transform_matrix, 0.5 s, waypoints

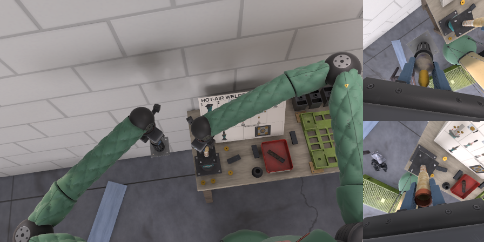R 604 36 338, 0 0 -100, 54 -84 0, 26. L 674 226 437, 0 -1 -100, -84 -54 0, 37. Camera 209 124 1621, 39 -2 -92, -32 -94 -11
right matrix: 0.839 0.544 -0.003 0.604 0.544 -0.839 -0.001 0.036 -0.003 -0.001 -1.000 0.338; gripper: 0.026
left matrix: 0.544 -0.839 0.003 0.674 -0.839 -0.544 -0.010 0.226 0.010 0.003 -1.000 0.437; gripper: 0.037

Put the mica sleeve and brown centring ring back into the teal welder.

right matrix: 0.839 0.544 -0.002 0.603 0.544 -0.839 -0.001 0.038 -0.003 0.000 -1.000 0.326; gripper: 0.012
left matrix: 0.543 -0.839 0.003 0.675 -0.839 -0.543 -0.012 0.228 0.012 0.004 -1.000 0.437; gripper: 0.029
